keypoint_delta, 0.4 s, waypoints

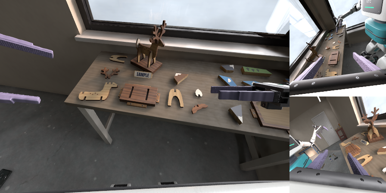R 235 295 250, -96 20 19, 27 61 75, 83. L -268 212 239, 85 49 19, 5 27 -96, 128. Base. Head -2 52. Camera 502, 0 79 62, 100 0 0

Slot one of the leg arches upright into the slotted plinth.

R460524572502553512544583452 L500500500 B500500500
